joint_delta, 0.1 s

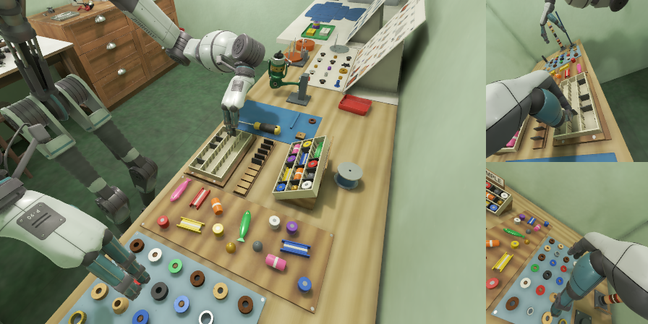R joints 26 34 3 129 30 -93 19, 584 -333 171, 0 0 -100, 100 0 0, 119, tips 21 -14 152, 30 130 154, 6 130 155. L joints 26 37 -10 114 76 -79 -48, 532 193 60, 0 -16 -99, -26 95 -15, 0, tips 22 -49 153, 26 -66 155, 9 -55 79. Torso joints 494. Base. Camera 876 -365 582, -33 60 -73, 89 45 -3

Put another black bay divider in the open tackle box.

Rt500500500i500500500m500500500 L500500499498500500499500t502484494i502516494m500500500 B500500500
